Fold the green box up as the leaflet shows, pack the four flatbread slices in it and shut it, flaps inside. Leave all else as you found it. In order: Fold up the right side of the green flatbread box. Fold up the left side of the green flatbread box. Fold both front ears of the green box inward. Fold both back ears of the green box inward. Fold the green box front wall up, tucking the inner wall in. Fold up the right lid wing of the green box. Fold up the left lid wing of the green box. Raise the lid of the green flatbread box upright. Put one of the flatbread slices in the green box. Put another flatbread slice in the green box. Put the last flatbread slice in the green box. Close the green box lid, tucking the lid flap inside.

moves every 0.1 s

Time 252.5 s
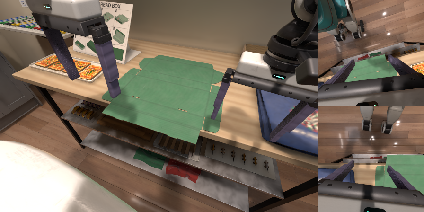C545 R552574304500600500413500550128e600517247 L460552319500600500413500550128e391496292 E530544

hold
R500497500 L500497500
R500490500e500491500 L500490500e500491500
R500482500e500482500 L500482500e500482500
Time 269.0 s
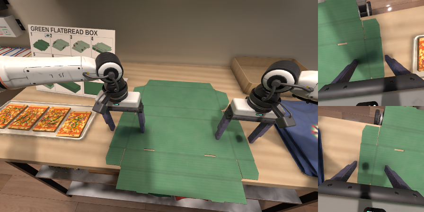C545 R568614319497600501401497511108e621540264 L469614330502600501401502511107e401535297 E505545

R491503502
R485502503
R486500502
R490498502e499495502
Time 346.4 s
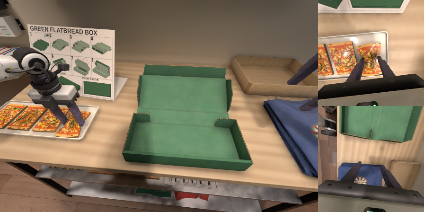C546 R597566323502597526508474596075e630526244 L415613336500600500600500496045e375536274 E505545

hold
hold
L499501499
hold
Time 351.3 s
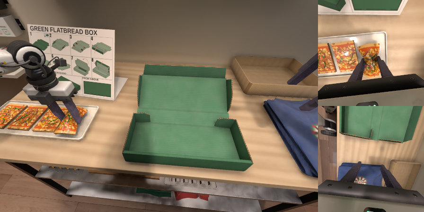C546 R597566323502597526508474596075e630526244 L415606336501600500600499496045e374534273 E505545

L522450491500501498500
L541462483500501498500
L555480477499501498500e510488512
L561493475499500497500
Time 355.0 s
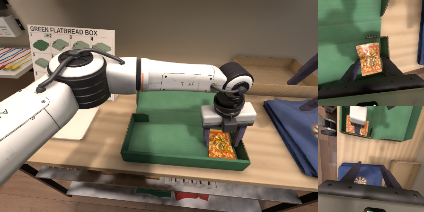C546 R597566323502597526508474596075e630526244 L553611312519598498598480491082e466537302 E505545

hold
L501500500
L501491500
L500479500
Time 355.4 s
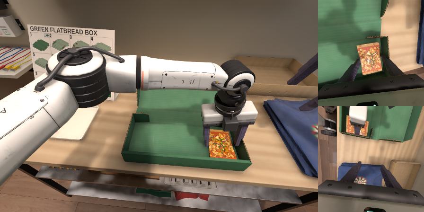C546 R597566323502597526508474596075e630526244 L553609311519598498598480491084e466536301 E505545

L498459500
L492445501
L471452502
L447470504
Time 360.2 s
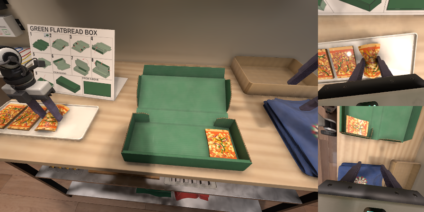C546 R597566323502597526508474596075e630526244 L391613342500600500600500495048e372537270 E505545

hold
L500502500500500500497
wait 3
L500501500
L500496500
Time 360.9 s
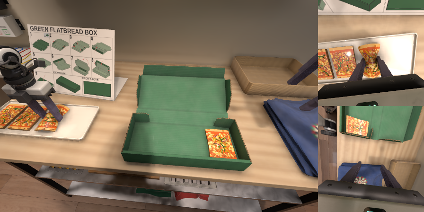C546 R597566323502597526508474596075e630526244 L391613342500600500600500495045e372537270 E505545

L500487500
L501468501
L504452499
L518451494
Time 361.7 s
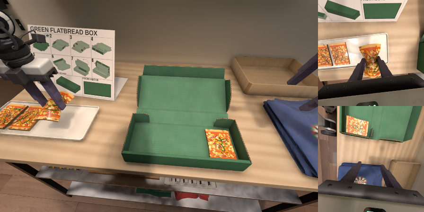C546 R597566323502597526508474596075e630526244 L411590335500600501600500494045e373530270 E505545

L560501478499501500500
L561501478
L561500479
L561500481e524491526
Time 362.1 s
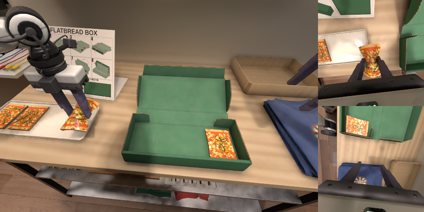C546 R597566323503597526508474596075e630526244 L437590325499600501600501493045e379529279 E505545

L561501483
L562500486
L563500489
L563500493500501499500
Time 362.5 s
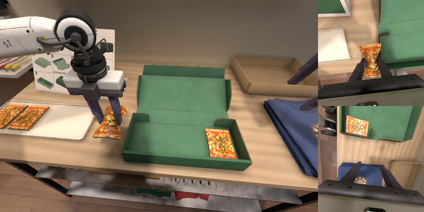C546 R597566323503597526508474596075e630526244 L464590319499600500600501493045e395525292 E505545

L563500495
L564500495e553493523
L564500495e556494519
L563500496500501499500e557496514
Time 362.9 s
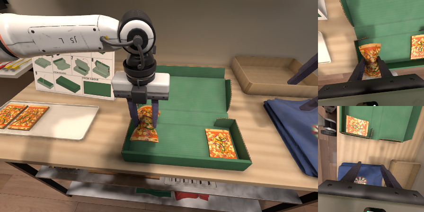C546 R597566323503597526508474596075e630526244 L492590316499600500600501492045e419522303 E505545

L563500496
L563500496
L562501496
L554506497
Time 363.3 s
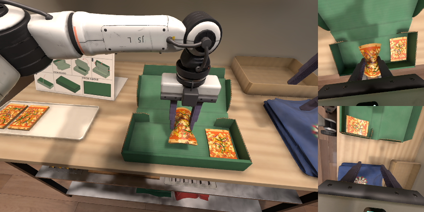C546 R597566323503597526508474596075e630526244 L520590314499600499600501492045e446522305 E505545

L542510498501501499500
L523507500
L507502501
hold
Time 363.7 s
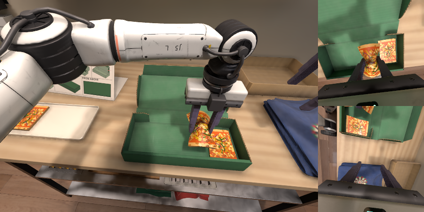C546 R597566323503597526508474596075e630526244 L531593313499600500600501491045e457524303 E505545

L499500501
hold
hold
hold
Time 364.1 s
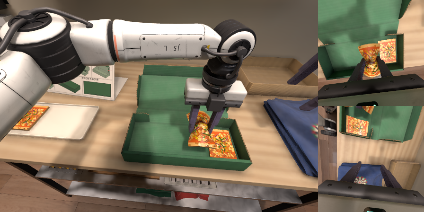C546 R597566323502597526508474596075e630526244 L531593313500600500600500491045e457524303 E505545

L499513500
L499527501
L499536501
L500537500
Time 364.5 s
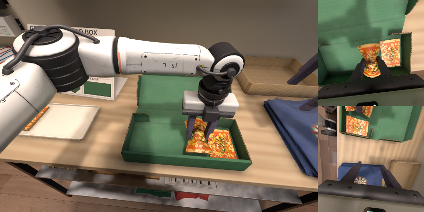C546 R597566323502597526508474596075e630526244 L531605313500600500600500491045e457529304 E505545

L500532500
L500524500500500500539
L500513500
hold
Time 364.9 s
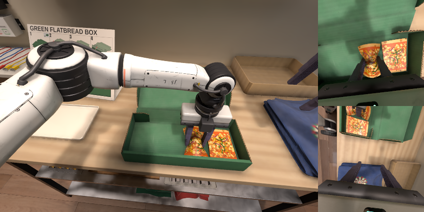C546 R597566323502597526508474596075e630526244 L531614313499600500600501491045e457535304 E505545

hold
hold
hold
L500498500
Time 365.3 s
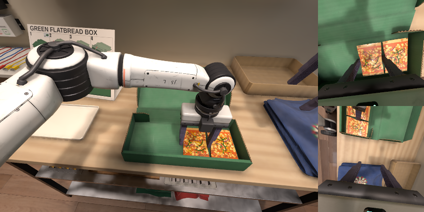C546 R597566323502597526508474596075e630526244 L531613313500600500600500491084e457535304 E505545

L500490500
L500478500
L498459500
L492445501
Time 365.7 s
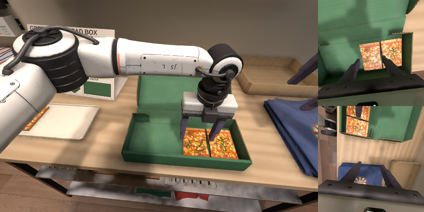C546 R597566323502597526508474596075e630526244 L530600313500600500600500491084e456529304 E505545

L469452502
L445470503
L431487505
L427497505499500500508
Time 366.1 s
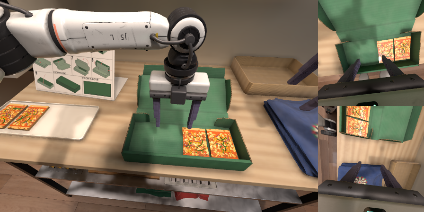C546 R597566323502597526508474596075e630526244 L511588315500600501600500491084e436521305 E505545

L426501505
L425502505
L425503505
L425503505
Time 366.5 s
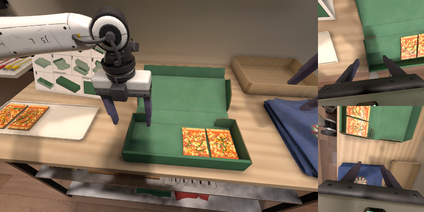C546 R597566323502597526508474596075e630526244 L475589318501600501600499491092e405524298 E505545

L425503507e442505465
L426502509
L427501512
L427502516
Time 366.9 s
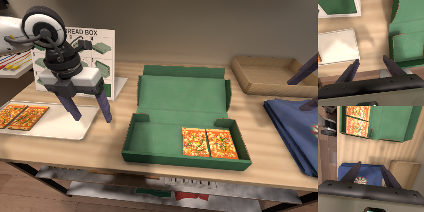C546 R597566323502597526508474596075e630526244 L443589323501600500600499491092e383527282 E505545

L427502519
L428501519
L428501520
L428501520e488503481
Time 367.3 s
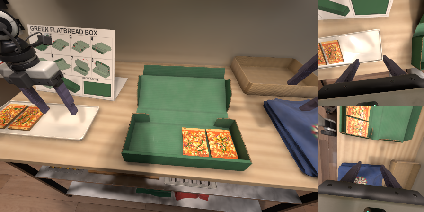C546 R597566323502597526508474596075e630526244 L412589332501600500600499491092e372531269 E505545

L428501521e493500488
L428501521e496500492
L428501521
L430505520
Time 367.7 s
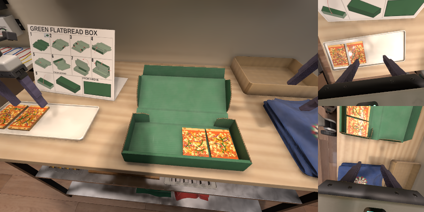C546 R597566323502597526508474596075e630526244 L381590340501600499600499491092e371531266 E505545

L442521517
L456534513
L475526507
L491510503
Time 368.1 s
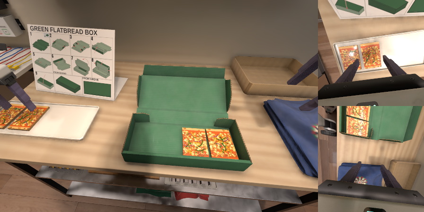C546 R597566323502597526508474596075e630526244 L366600345501600499600499491092e373534270 E505545

hold
hold
hold
hold
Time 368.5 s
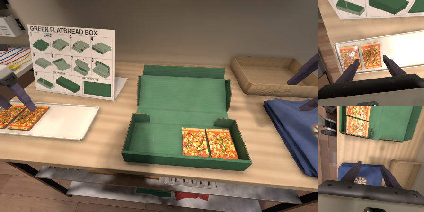C546 R597566323502597526508474596075e630526244 L365600345500600500600500491092e373534270 E505545

L502508500
L503518499
L502525499
L500527499
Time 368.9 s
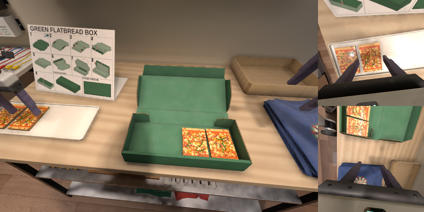C546 R597566323502597526508474596075e630526244 L366608345500600500600500491092e372536270 E505545

L500523500
L500517500500500500460
L500509500500500500460
L500503500500500500460
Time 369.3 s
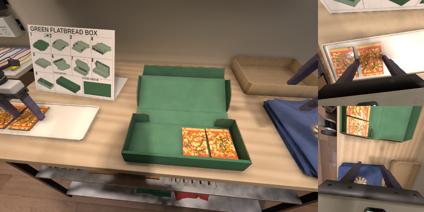C546 R597566323502597526508474596075e630526244 L366614345500600500600500491080e372538271 E505545

hold
L500502500500500500490
L500502500500500500490
L500502500
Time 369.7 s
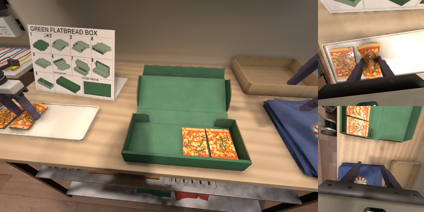C546 R597566323502597526508474596075e630526244 L366613345500600500600500491052e372538270 E505545

hold
L499502500500500500490
L499502500500500500500
L499501500500500500503
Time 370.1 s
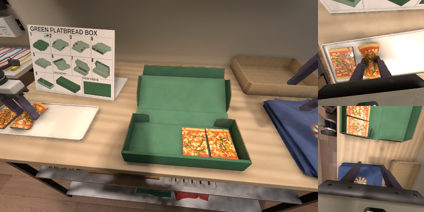C546 R597566323502597526508474596075e630526244 L366613345500600500600500491043e372538270 E505545

L499496500
L501487500
L501467500
L504451499
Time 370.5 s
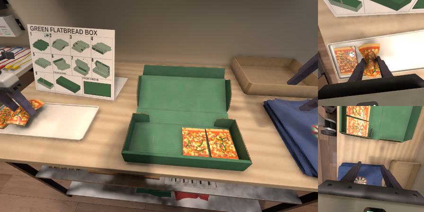C546 R597566323502597526508474596075e630526244 L366604345500600500600500491045e372536270 E505545

L520451494e498482496
L538461489
L551477485
L559492484
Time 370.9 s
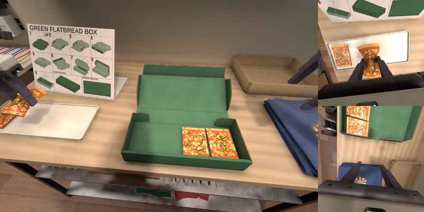C546 R597565323502597526508474596075e630526244 L384589340499600501600501491045e370530266 E505545

L562499483
L564501482
L565501482
L564501482
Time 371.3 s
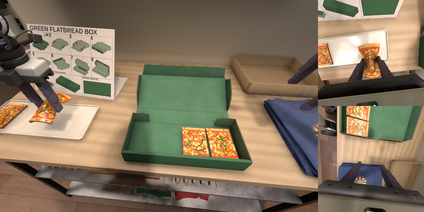C546 R597565323502597526508474596075e630526244 L411589332499600501600501491045e371530267 E505545

L564501482e512495519
L564501482e516493523
L564501483e520492526
L564501483e525492529
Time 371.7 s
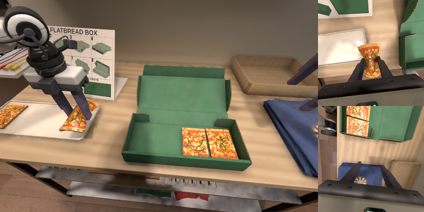C546 R597566323503597526508474596075e630526244 L438590324499600501600501491045e378528277 E505545

L565500485
L564500488
L564500491
L565500493
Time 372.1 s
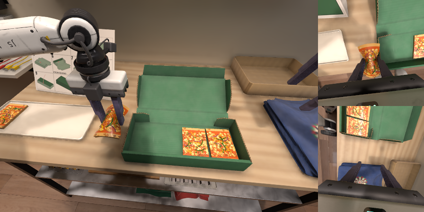C546 R597566323503597526508474596075e630526244 L466590319499600500600501491045e394525291 E505545

L565500495
L564500496e553493524
L564500496
L563501496
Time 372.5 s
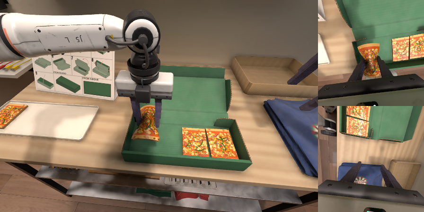C546 R597566323503597526508474596075e630526244 L494590317499600500600501491045e418523302 E505545

L555506497
L543510498
L524508499
hold
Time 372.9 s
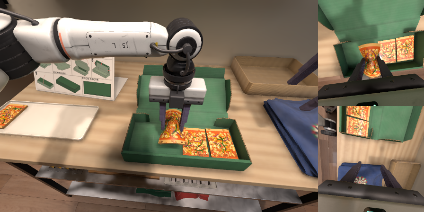C546 R597566323503597526508474596075e630526244 L510593316499600500600501491045e436524305 E505545

hold
hold
hold
hold
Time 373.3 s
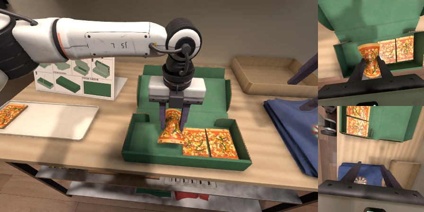C546 R597566323502597526508474596075e630526244 L510593316500600500600500491045e435524305 E505545

L500513500
L501527499
L501536499
L501537500
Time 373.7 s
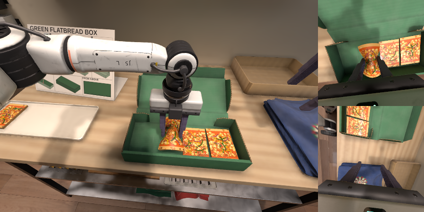C546 R597566323502597526508474596075e630526244 L510605316500600500600500491045e436529306 E505545

L500532500
L500524500500500500538
L500513500
hold
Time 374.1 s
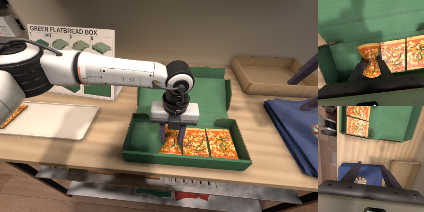C546 R597566323502597526508474596075e630526244 L510613316500600500600500491057e436535306 E505545

hold
hold
L500500500
L500499500
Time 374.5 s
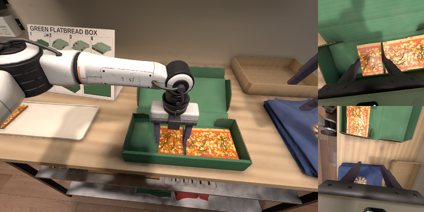C546 R597566323502597526508474596075e630526244 L510613316500600500600500491083e436535306 E505545

L500490500
L500478500
L499460500
L494448500
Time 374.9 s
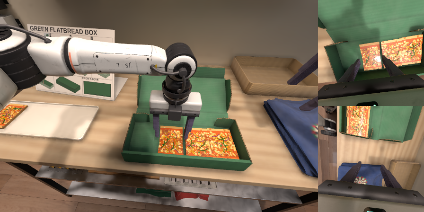C546 R597566323502597526508474596075e630526244 L509600316500600500600500491083e435530306 E505545

L474453501
L451468503
L437485504
L432496504499500500509e438498481
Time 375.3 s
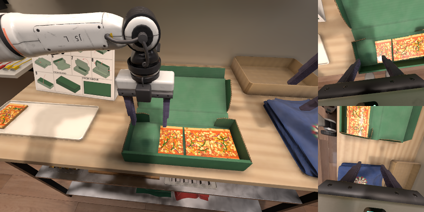C546 R597566323502597526508474596075e630526244 L488589317501600501600500491083e418523302 E505545

L431501504
L431502505500500501500
L430503506
L430503507501501501500
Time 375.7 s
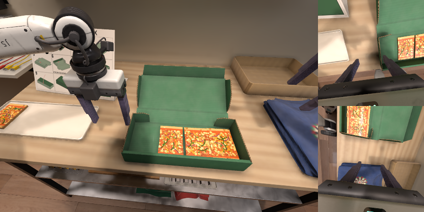C546 R597566323502597526508474596075e630526244 L458589320501600501600499490092e392525290 E505545

L431502510
L432500512
L433500515501500501500
L433500516e476504467
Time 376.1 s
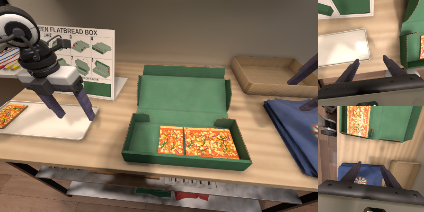C546 R597566323502597526508474596075e630526244 L429589325501600502599500489092e375530274 E505545

L433500516
L433500517501501501500
L433501517
L433500516501500500500
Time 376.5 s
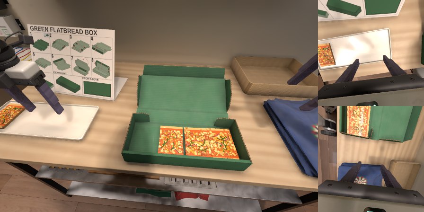C546 R597566323502597526508474596075e630526244 L399589333501600503599499489092e369532263 E505545

L433500516502500500500
L433500516
L433500517
L434500517501501502500e505496509
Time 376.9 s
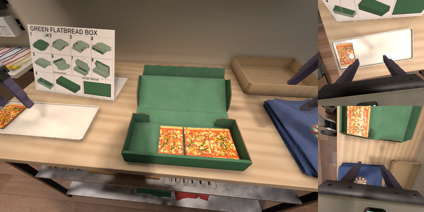C546 R597566323502597526508474596075e630526244 L370590340502600504599498488092e368533262 E505545

L439501516e508495514
L444501515502500501500e511496521
L451510515502500501500e515500525
L459526513
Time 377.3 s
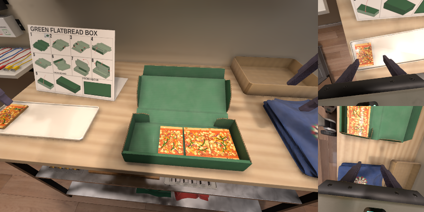C546 R597566323502597526508474596075e630526244 L347593345502600506599499487092e373531271 E505545

L471530510501501502500
L486517506
L497504503
hold
